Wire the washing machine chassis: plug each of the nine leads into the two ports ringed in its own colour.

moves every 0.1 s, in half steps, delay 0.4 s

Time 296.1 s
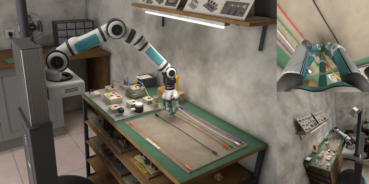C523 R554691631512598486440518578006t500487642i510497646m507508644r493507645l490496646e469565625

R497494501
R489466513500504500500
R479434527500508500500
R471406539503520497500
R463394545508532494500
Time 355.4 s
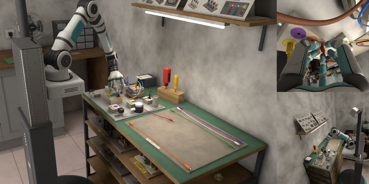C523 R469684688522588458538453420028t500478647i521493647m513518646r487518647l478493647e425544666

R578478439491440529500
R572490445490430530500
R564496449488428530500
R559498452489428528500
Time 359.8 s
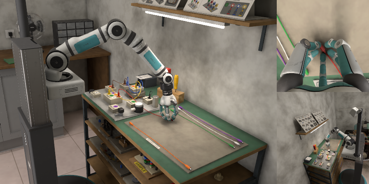C523 R552699628516598489419519556027t500479646i521493647m513518646r487518647l480493647e470566623

hold
hold
R501498498r500499500l501500500
R501498496i496502500m498497500r502496500l504502500
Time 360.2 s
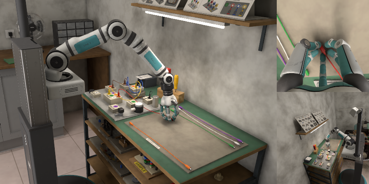C523 R553699627516598489419519556027t500479646i521493647m513518646r487518647l480493647e470566623

R501498496i495502500m497496500r503496500l505502500
R503498497i495502500r503496500l505502500
R503498497i495502500m497496500r504496500l505502500
Ri495502500m497496500r503495500l505502500
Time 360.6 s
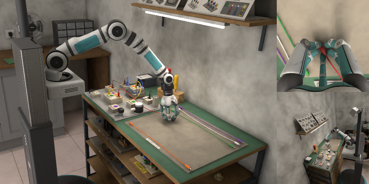C523 R553699627515598489419519556027t500479646i521493647m513518646r487517647l480493647e471567623

R499494497i495502500m498498500r501499500l506502500
R498492499i494502500m500500499r500500499l506502500
R498492499i494502499m500501499l502500499
R498490499t500508496i489503493m492490493r508490493l512503492
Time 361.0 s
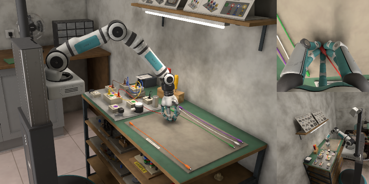C523 R554699626515598489419519556021t500478647i515495647m510514647r490513647l485495647e471567623

R498488499t500521487i472509476m481475479r519474478l529509476
R498484499t500531478i460512458m474465462r526464461l542513458
R498478499t500527480i457515452m474466458r527465457l543516452
R498472499t500523483l543517451
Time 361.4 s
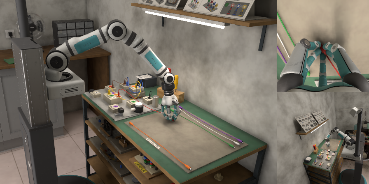C523 R554698626515598489419519556020t500478647i512497648m510513647r490513647l488496648e471566622

R500462500r527468458
R498460499m474468459
R498472499i458516452
hold
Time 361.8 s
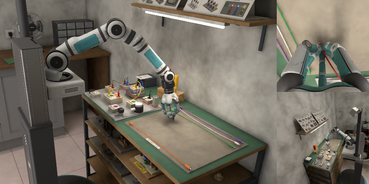C523 R554695626515598489419519556006t500488641i510495646m508508644r492507644l490495646e470565622

hold
Rt500521485m473468459r527468458
hold
R487476506500502500500
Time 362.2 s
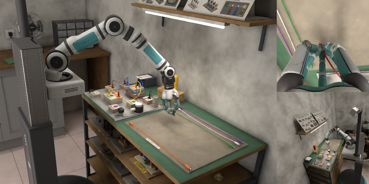C523 R554688626516598489419519556006t500489641i510495646m508508644r492507644l490496646e467560622

R474444517500506500500
R459414529503518497500
R446398537508532496500
R439392541512542495500t500520485i458516451m473468458r528469457l542517450
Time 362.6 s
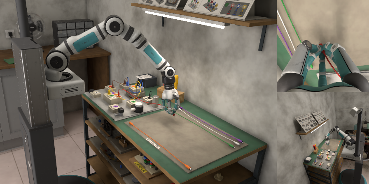C523 R554688626515598489419519556006t500489641i510496646m508508644r493507644l490496646e467560622

R435392545514550496500
R430398547518556497500
R425404552522560497500
R420410554524564497500t500519486m473469459r528468457
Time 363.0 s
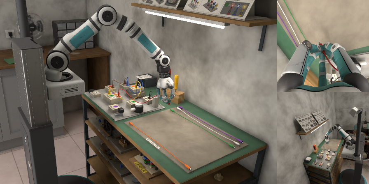C523 R545670633516598490430518569006t500489641i510496646m508508644r493507644l490496646e458548624

R414416559525568500500
R412428564525572502500
R412440573525574502500
R414454580522576503500
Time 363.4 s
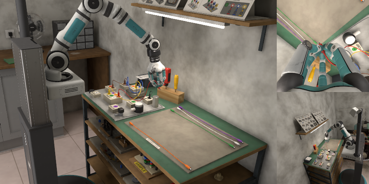C523 R530649644517598497465509593006t500489641i510496646m508508644r493507644l490496646e440532624

R417466583522576505500t500518487i458516450m472469458r528468456l543516450
R422480586519574506500
R428492586515570505500
R435502586511568504500
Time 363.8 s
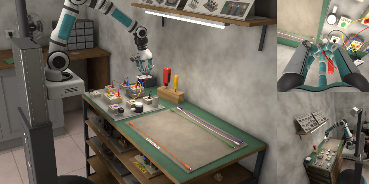C523 R512635658519598505517492598006t500489641i510496646m508508644r493507644l490496646e420523622

R440510582508564501500
R446514577506560500500t500518488
R447518573503558497500
R450522572502558494500
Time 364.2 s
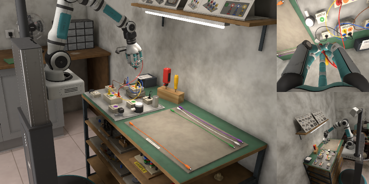C523 R496631677519598506564482575006t500489641i510496646m508508644r493507644l490496646e410520623

R450522572501556492500t500517489i458517450r529468455
R450526572501556490500
R447530573500556485500
R447532573499556483500
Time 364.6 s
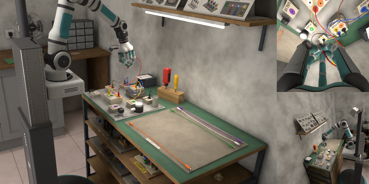C523 R484635693523597500589479540006t500489642i510496646m508508644r493507644l490496646e410521629

R444538579500558481500
R439544586499560477500t500524481i458514454m474467459r525467458l542515454
R435554591500560473500
R435560591503558471500
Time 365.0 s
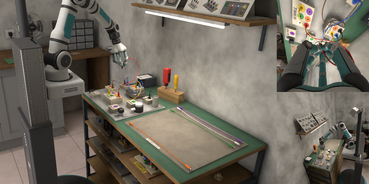C523 R473641709529595488596471501006t500489642i511496646m508508644r493507644l490496646e411525641

R439572586504552474500
R444584577506546475500
R458596558509536480500
R471600537509528486500
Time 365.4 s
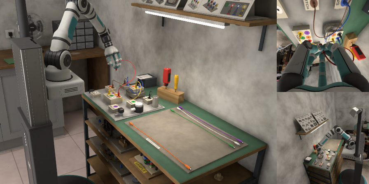C523 R461652728537589473581455463006t500489642i510496646m508508644r492507644l490496646e411536662

R486586519507516492500
R493568508
R496538501
hold
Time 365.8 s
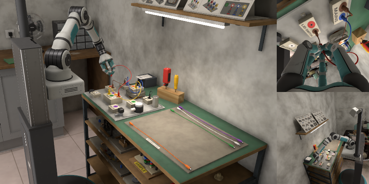C523 R450670743542583463557445439006t500489642i510496646m508508644r492507644l490496646e408556683

hold
R501496498
hold
hold
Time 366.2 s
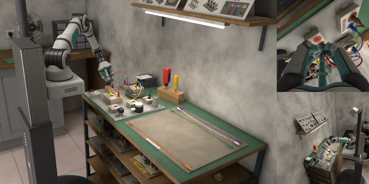C523 R449683745542583463553444436006t500489642i510496646m508508644r492507644l490496646e407567690

hold
hold
R501506496502500501500
R502514494503500503500
R502516494
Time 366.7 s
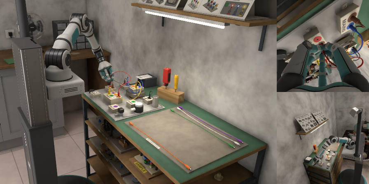C523 R449683745542583463553445436006t500489642i510496646m508508644r492507644l490496646e407567690

R499512496502500501500
R499510496
R499508496
R499510497
